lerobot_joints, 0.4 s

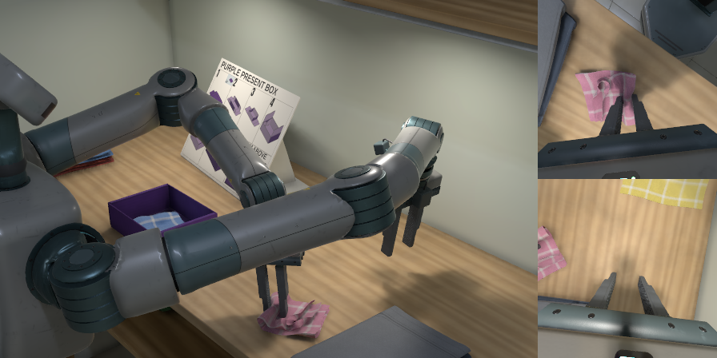R joints 102 25 -106 59 -65 79 -59, 774 -185 887, 1 21 -98, 100 0 1, 50. L joints 104 -2 -107 101 -84 72 -39, 498 -126 815, 9 1 -100, -64 76 -5, 21. Torso joints 569. Base. Camera -379 -1306 1754, 54 73 -41, 80 -60 -3
{"right_j1.pos": 101.9, "right_j2.pos": 24.8, "right_j3.pos": -106.2, "right_j4.pos": 59.3, "right_j5.pos": -65.1, "right_j6.pos": 79.2, "right_j7.pos": -58.7, "right_grip.pos": 39, "left_j1.pos": 104.2, "left_j2.pos": -1.8, "left_j3.pos": -106.8, "left_j4.pos": 100.8, "left_j5.pos": -84.0, "left_j6.pos": 72.0, "left_j7.pos": -39.4, "left_grip.pos": 17, "t1.pos": 568.5, "forward.pos": 0.0, "left.pos": 0.0, "turn_left.pos": 0.0}

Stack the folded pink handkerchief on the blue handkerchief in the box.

{"right_j1.pos": 101.9, "right_j2.pos": 24.8, "right_j3.pos": -106.2, "right_j4.pos": 59.2, "right_j5.pos": -65.1, "right_j6.pos": 79.2, "right_j7.pos": -58.8, "right_grip.pos": 39, "left_j1.pos": 103.8, "left_j2.pos": -2.7, "left_j3.pos": -106.6, "left_j4.pos": 98.7, "left_j5.pos": -83.6, "left_j6.pos": 72.3, "left_j7.pos": -40.6, "left_grip.pos": 10, "t1.pos": 568.5, "forward.pos": 0.1, "left.pos": 0.0, "turn_left.pos": 0.0}
